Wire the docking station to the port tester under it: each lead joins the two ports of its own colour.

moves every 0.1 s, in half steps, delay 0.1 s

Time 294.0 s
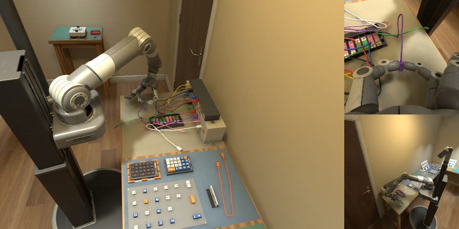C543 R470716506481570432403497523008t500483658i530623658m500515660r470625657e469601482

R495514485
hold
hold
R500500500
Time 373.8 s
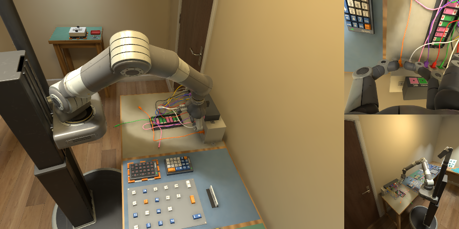C543 R540687440504599514468488594009t500483658i530625657m500515660r470625656e478564377

R425504559496450502500e504496509
R422520571498444503500
R424522572498444503500
R422520571499444502500
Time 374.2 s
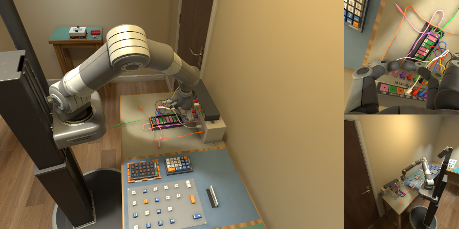C543 R524687452497599512436489576009t500483658i530625657m500515660r470625656e476561379

R422520571499444502500
R422520571497444501500
R422522571497444501500
R423520570497444501500e529518551
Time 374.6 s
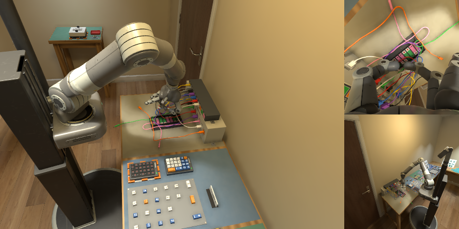C543 R506692468493599507409490541009t500483658i530625657m500515660r470625656e481563388

R423520570499444502500
R424520572500446500500
R424520572498446499500
R422520571498444499500
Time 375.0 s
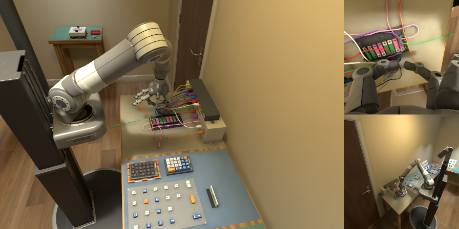C543 R486697485491600501401491494009t500483658i530625657m500515660r470625656e488567407

R423520570498444499500
R425518566498448499500e511526580
R431518561500452500500
R450514546500464500500
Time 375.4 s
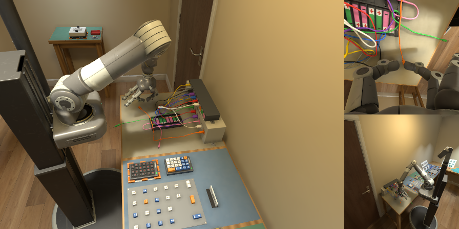C543 R471701498492600497410491458009t500483658i530625657m500515660r470625656e490571421

R467508529500478500500
R484502514500488500500
R495500504
hold
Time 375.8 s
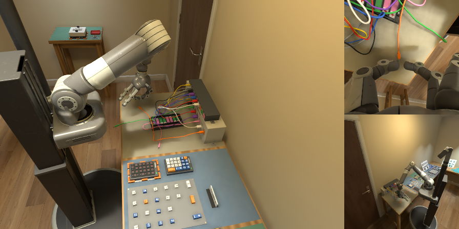C543 R465703504493600495417491444009t500483658i530625657m500515660r470625656e489574431

hold
hold
R502522501502492501500
R503546502501484503500
R503566502499486502500
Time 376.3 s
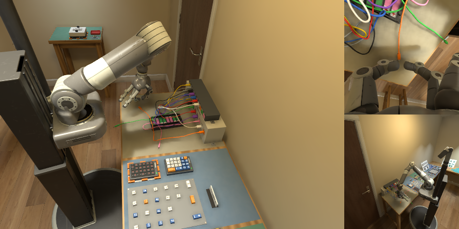C543 R465706504492600495420491441009t500483658i530625657m500515660r470625656e490576432

R502576501500492500500e521554530
R500576500500496500500
R502566501
R500546500
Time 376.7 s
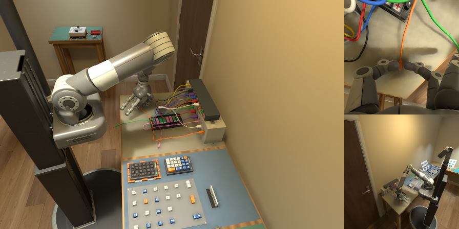C543 R465723504492599493423489437009t500483658i530625657m500515660r470625656e494587438

R500526500
R500510500
hold
hold
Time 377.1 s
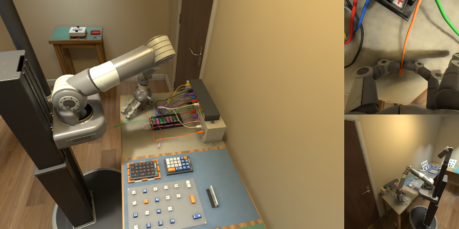C543 R465728504492600494423490437008t500484657i530625657m500515660r470625656e495591441

Rt500503502m500495500
hold
Rt500503501m500495500
Rt500503501m500495500
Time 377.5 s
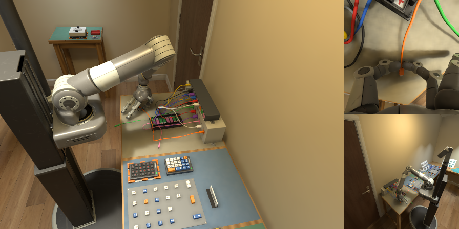C543 R466727505492600494423491437001t500486657i530625657m500511660r470625656e495591441

R497498498t500504501
R498486496t500502499i500499501m500494497r500499502
R498468496t500503498i500498502m500493496r500498502
R498446499t500503498i500497502r500495504
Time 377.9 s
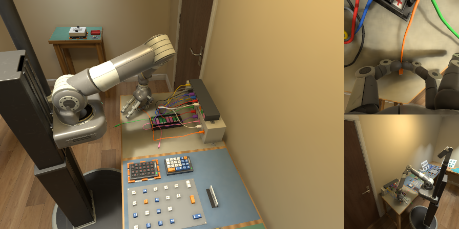C543 R465725504492600494423490437000t500487658i530624657m500508661r470625657e495590441

R500426500500504500500t500504498i500497502m500493496r500494505e489456469
R504412498500510500500i500497502r500495504
R508402495500522500500t500505497i500494505m500492495r500495504
R514394497500540500500r500496503
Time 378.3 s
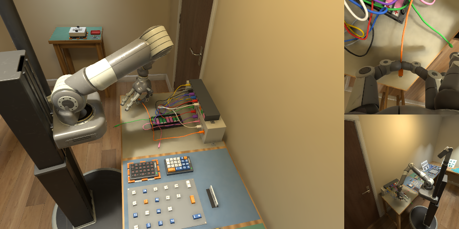C543 R466708504492600495420491441000t500487658i530620661m500508660r470618662e492580434

R515392495499550502500i500495504m500491495e470440443
R516392494499552502500t500506497m500490494r500498502e468442442
R518390495500554500500t500506496i500498501r500498502e459440446
R518390495500554500500t500507496i500498501m500488493r500498502
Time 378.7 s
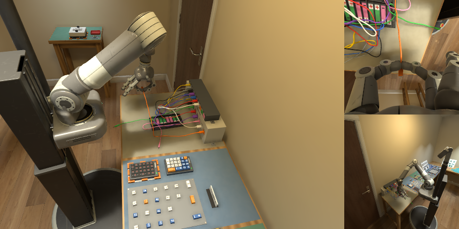C543 R469684503491600498404491475000t500487658i530614665m500508660r470615665e485565422

R518390495499554502500
R518390495499556502500t500508495i500499501m500487492r500499500
R529412488500558500500
R549454474500560500500t500509495i500498501m500485491r500499500
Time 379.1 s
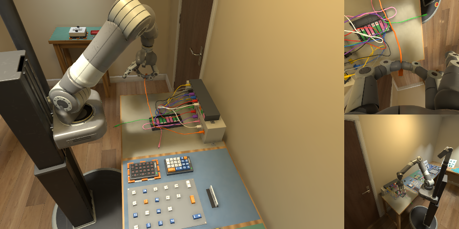C543 R473660502492600503402491516000t500487658i530613666m500508660r470613667e473552411

R570498461499560502500i500498502r500498501
R582532452499556502500t500510494i500498501m500484490r500497502e509506475
R586548450498554499500e518514478
R584552449498552499500t500511493m500482488r500498502e518516483
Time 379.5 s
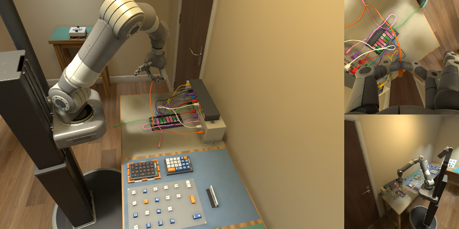C543 R489662493493600506419491558000t500488658i530610668m500508661r470611667e469549404

R583552451500552500500i500498501r500498501
R583552451501552498500
R584552449499552497500t500512492i500498502m500480487r500498501
R583552451498552499500
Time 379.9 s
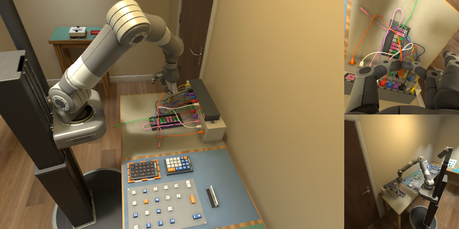C543 R508673482496600508449491585000t500488658i530608669m500508661r470608669e474553401

R581546454498546499500t500513492i500498501m500479486r500498501
R582538457499534497500
R575530464499518497500t500514491i500498501m500478484r500498502
R564526474
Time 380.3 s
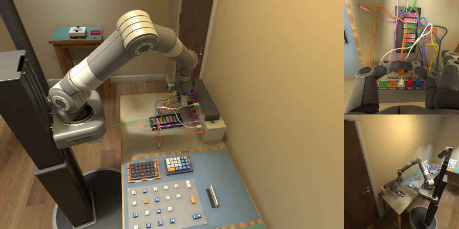C543 R528684472498600508478492597000t500488658i530606670m500507661r470606670e482561400

R552526485t500515490i500498501m500476483r500498501
R535526496501500498500t500516490i500497502r500497501e524530499
R518520502i500497502m500475482r500497501e516520501
R506510502t500517489i500497502m500474481r500497502e506508502
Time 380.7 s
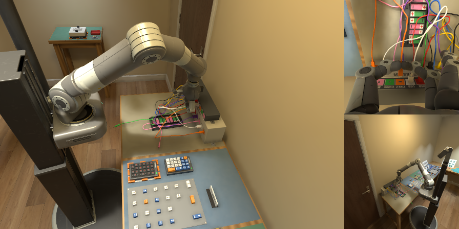C543 R536689470498600508478492597000t500488658i530604672m500508661r470603672e486566399

R500502500498500499500t500515491i500495502m500477484r500495503e502500501
Rt500515490m500476483r500494503
Rt500512492i500494503m500480487r500493503
Ri500495502r500493503
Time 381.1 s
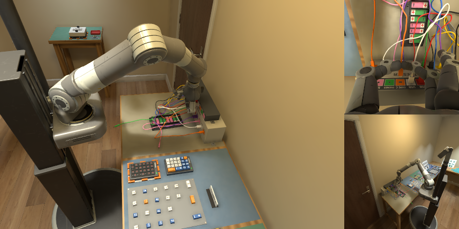C543 R537690470498600507478492597000t500488659i530598674m500508661r470600674e487567399

Rt500514490m500477484
Ri500516491r500514492
Ri500520489r500519488
Ri500519488r500519488
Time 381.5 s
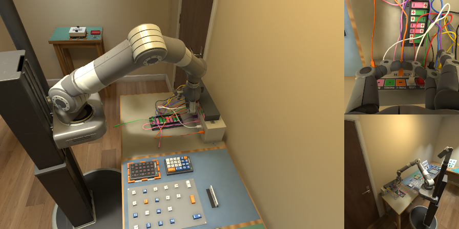C543 R537690470498600507478492597000t500488659i530603672m500508661r470603672e487567399

Ri500517487r500515489
Ri500513490r500510493
Rr500508494
Ri500503497r500505496
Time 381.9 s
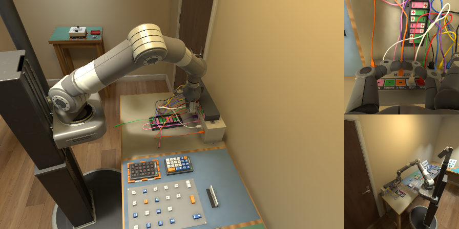C543 R537690470498600507478493597000t500488659i530625657m500508661r470623659e487567399

hold
hold
hold
R506498502503500502500
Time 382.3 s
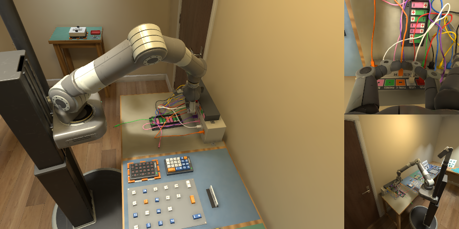C543 R537690470498600507478493597000t500488659i530626656m500508661r470626656e487567400

R511498502507498507500
R513500501508498510500
R514502504507498507500
R514500504507498507500
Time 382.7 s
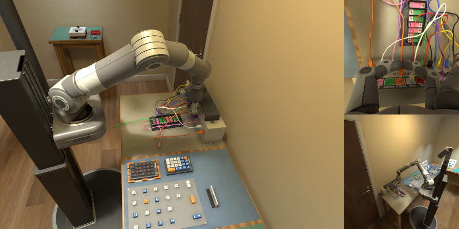C543 R539690471493599513478486597000t500488659i530626655m500508661r470626656e490571397

R512500503507498507500
R513500501507500507500
R515500502506500509500
R512502503506498506500
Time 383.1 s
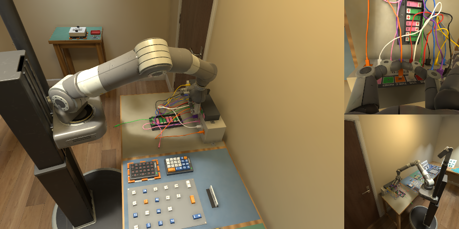C543 R542690472487598518478480595000t500488659i530626655m500508661r470626656e493576395

R510506504503498502500
R508504503
R506504502
R506506502
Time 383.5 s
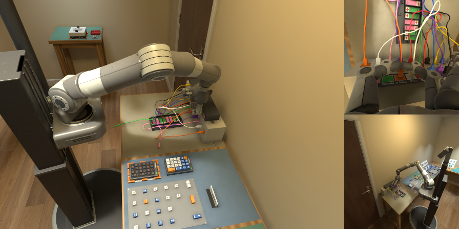C543 R544690472485597519478478595000t500488659i530626655m500508661r470626656e494579395

R507506500
hold
R504500500
hold
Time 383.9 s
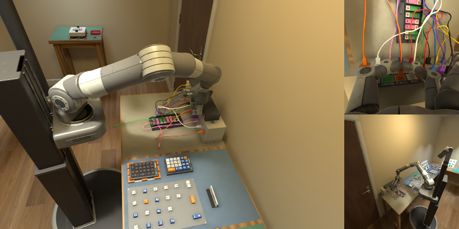C543 R545691472485597519477478595000t500488659i530626655m500508661r470626656e495580395

hold
R501498498
R500498496
R502498497
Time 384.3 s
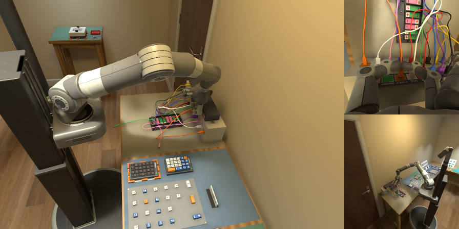C543 R545691472486597519477478595000t500488659i530626655m500508661r470626656e494579395

R504498500
hold
hold
R506500499
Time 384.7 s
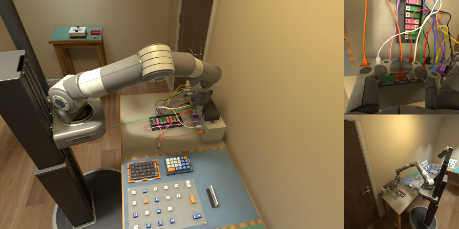C543 R545691472485597519477478595000t500488659i530626655m500508661r470626656e494579395

hold
hold
R501500498
R497498498
hold
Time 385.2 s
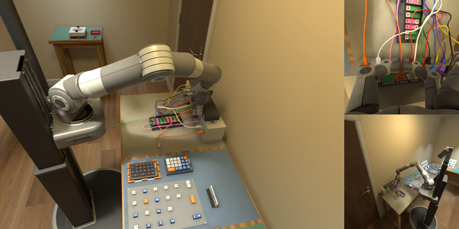C543 R545691472485597519477478595000t500488659i530626655m500508661r470626656e494579395

hold
R503500499
R504500500
R504500500
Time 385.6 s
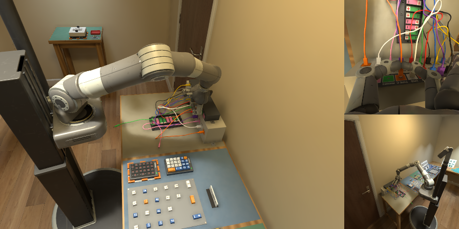C543 R544691472485597519477478595000t500488659i530626655m500508661r470626656e494579395

R506500502
hold
hold
R504498500500500500500
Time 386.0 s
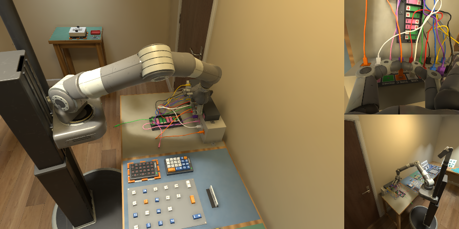C543 R545691472485597519478478595000t500488659i530626655m500508661r470626656e494579395

hold
R504500500
hold
hold
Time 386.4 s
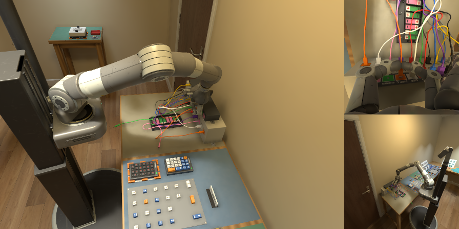C543 R545691472485597519478478595000t500488659i530626655m500508661r470626656e494579395

R507498500501500498500
R511498502500500496500
R510498504502498494500
R510498504503498492500
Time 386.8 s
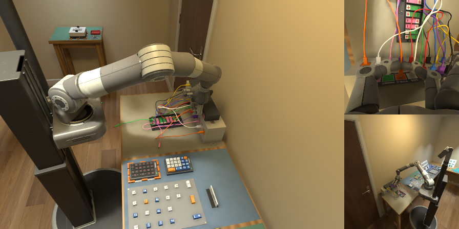C543 R545691472486597519477478595000t500488659i530626655m500508661r470626656e494579395

R508498503503498492500
R507496504501498491500
R508496505501498491500
R511496505503496492500
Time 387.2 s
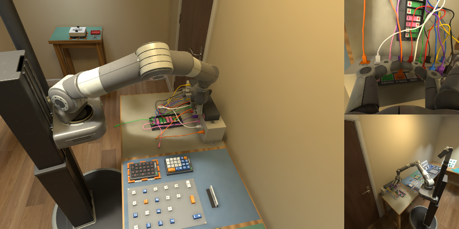C543 R545691472491598520475478594000t500488659i530626655m500508661r470626656e493577394

R518494505
R526492507
R532492509500500496500
R533494507
